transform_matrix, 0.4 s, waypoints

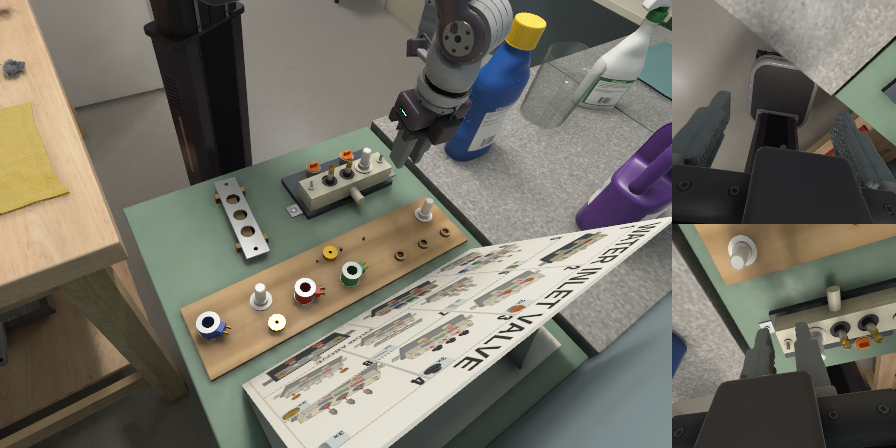R 490 -229 116, -13 8 -99, -55 -83 1, 22. L 411 49 186, 0 0 -100, 0 -100 0, 94. Base. Camera 580 -714 536, -22 57 -79, 87 49 11
right matrix: 0.825 -0.551 -0.127 0.490 -0.546 -0.834 0.078 -0.229 -0.149 0.005 -0.989 0.116; gripper: 0.022
left matrix: 1.000 0.000 -0.001 0.411 0.000 -1.000 0.001 0.049 -0.001 -0.001 -1.000 0.186; gripper: 0.094
base: 0.000 0.000 0.000

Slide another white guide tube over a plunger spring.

right matrix: 0.882 -0.471 -0.006 0.554 -0.471 -0.882 -0.003 -0.231 -0.004 0.006 -1.000 0.090
left matrix: 1.000 0.000 -0.001 0.410 0.000 -1.000 0.001 0.050 -0.001 -0.001 -1.000 0.186
base: 0.000 0.000 0.001
